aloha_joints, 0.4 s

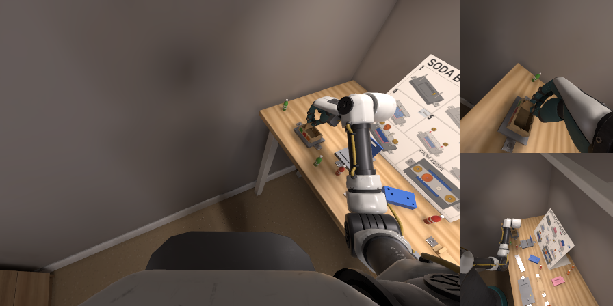R joints 22 23 97 40 -76 -21, 558 -301 72, 13 6 -99, 89 43 14, 0, tips 15 41 124, 23 55 125, 6 54 125, -10 42 56, -22 42 51. Torso joints 425. Base. Camera 64 -4 615, 55 1 -84, 1 -100 0
[0.391, 0.403, 1.689, 0.705, -1.327, -0.358, 0.00, 0.015, 0.041, 0.124, 0.023, 0.055, 0.125, 0.006, 0.054, 0.125, -0.010, 0.042, 0.056, -0.022, 0.042, 0.051, 0.425, 0.000, 0.000, 0.000]

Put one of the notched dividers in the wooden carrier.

[0.393, 0.402, 1.676, 0.710, -1.315, -0.369, 0.00, 0.016, 0.056, 0.119, 0.022, 0.048, 0.123, 0.006, 0.046, 0.122, -0.010, 0.042, 0.056, -0.021, 0.041, 0.051, 0.425, 0.000, 0.000, 0.000]
